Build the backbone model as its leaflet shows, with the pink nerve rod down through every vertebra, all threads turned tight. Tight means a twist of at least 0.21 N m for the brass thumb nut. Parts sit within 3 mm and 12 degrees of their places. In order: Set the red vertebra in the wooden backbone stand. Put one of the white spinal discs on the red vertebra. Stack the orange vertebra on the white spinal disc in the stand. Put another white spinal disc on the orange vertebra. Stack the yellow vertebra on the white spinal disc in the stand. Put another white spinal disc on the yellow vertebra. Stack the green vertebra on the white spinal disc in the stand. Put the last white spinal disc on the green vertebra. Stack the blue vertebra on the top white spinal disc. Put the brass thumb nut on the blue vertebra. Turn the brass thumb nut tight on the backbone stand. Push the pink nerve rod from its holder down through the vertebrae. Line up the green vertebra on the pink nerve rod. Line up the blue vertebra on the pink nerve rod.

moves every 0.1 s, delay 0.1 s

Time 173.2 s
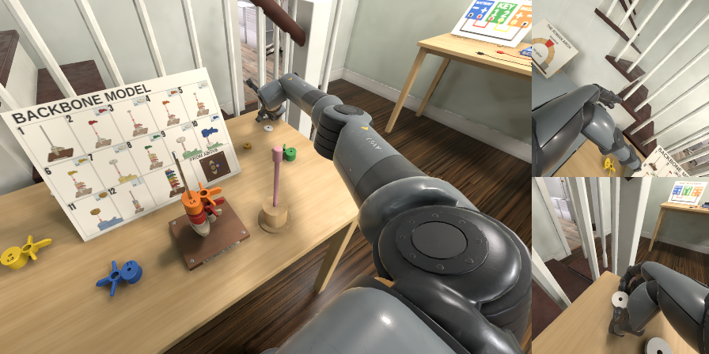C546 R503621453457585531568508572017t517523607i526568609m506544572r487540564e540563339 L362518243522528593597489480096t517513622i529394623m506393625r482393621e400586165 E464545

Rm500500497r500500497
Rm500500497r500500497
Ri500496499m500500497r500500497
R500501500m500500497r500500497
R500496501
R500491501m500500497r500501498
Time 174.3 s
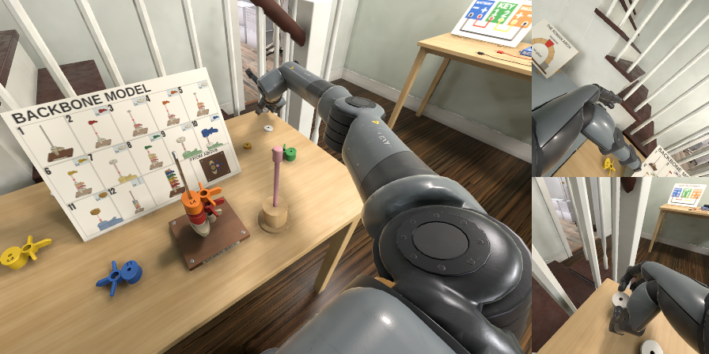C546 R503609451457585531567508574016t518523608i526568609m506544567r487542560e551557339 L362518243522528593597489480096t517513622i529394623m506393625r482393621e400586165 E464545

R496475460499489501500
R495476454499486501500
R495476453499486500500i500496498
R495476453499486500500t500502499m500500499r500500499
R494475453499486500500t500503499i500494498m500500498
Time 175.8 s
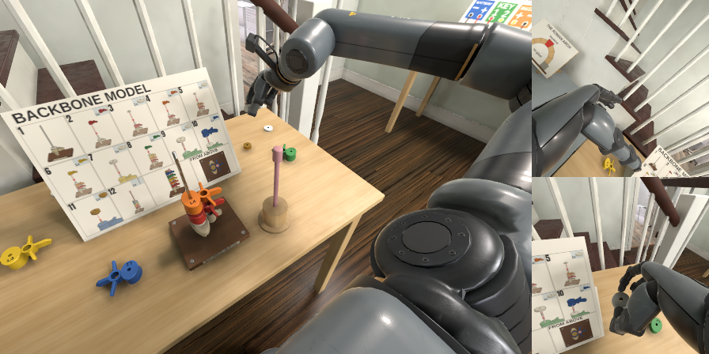C546 R493570376448585493498507600015t517524608i526567609m506544565r487542558e596526310 L362518243522528593597489480096t517513622i529394623m506393625r482393621e400586165 E464545

R482481454499482500500
R481483455499482501500
R478484456499481501500
R476485456499481501500
R475487457500481501500
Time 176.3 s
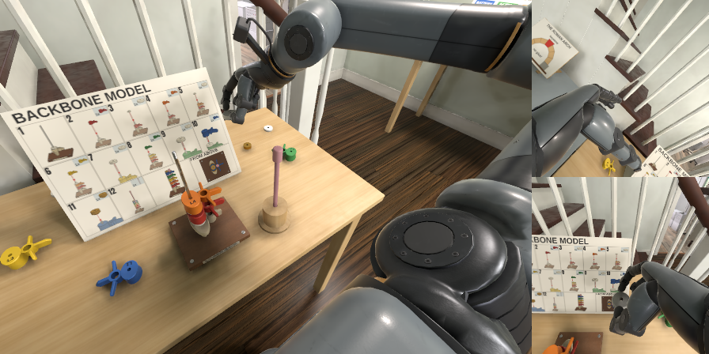C546 R483560350453585476466508594015t517524608i526567609m506544565r487542558e597525308 L362518243522528593597489480096t517513622i529394623m506393625r482393621e400586165 E464545

R476488458500481500500
R478490462499483500500
R481491467499485501500
R486493477499489501500i500495498
R492496486500494500500t501501500i500496498m500500501r500499501
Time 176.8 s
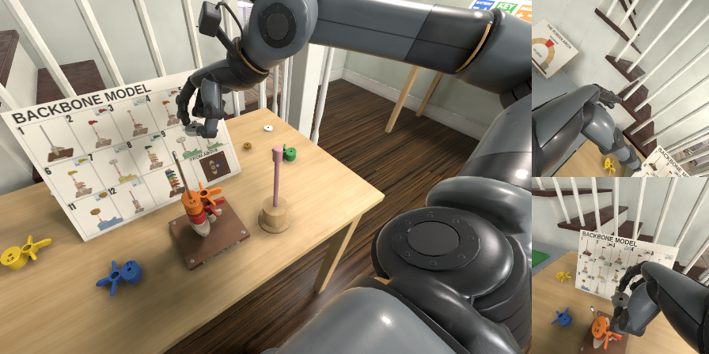C546 R471555329463585462438508578015t517524608i526567609m506544565r487542558e591530317 L362518243522528593597489480096t517513622i529394623m506393625r482393621e400586165 E464545

R496498493500497500500m500500502
R498499497r500499502
Rm500500502
R500500500
hold
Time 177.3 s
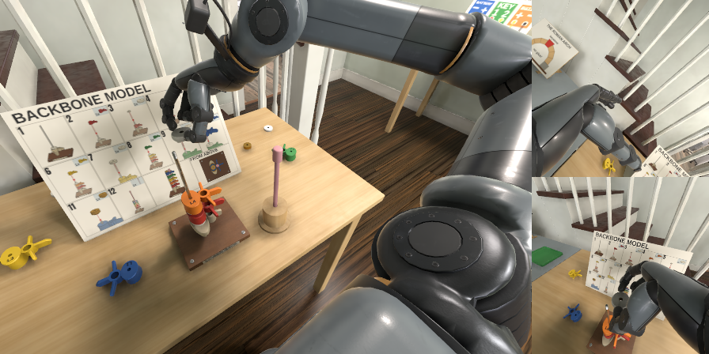C546 R470554326464585461435508576016t518523608i526567609m506544568r487541560e590531319 L362518243522528593597489480096t517513622i529394623m506393625r482393621e400586165 E464545

hold
R496500492501500501500
R493501485502500503500
R493502485502500503500
R495504489502500502500
R497506494
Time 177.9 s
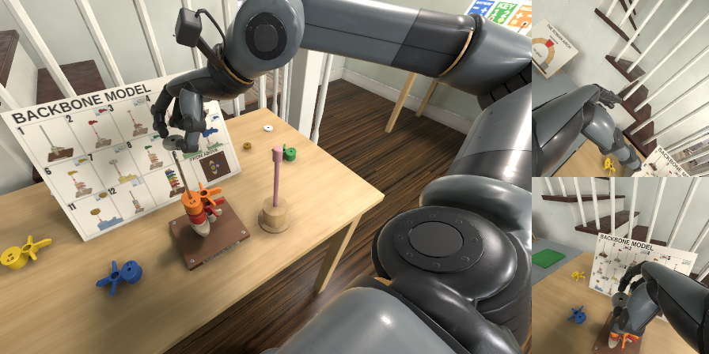C545 R467555321461585463435503576016t518523608i526567609m506544568r487541560e590531319 L362518243522528593597489480096t517513622i529394623m506393625r482393621e400586165 E464545

R499507498
R500507500
R501506500
hold
R500501500
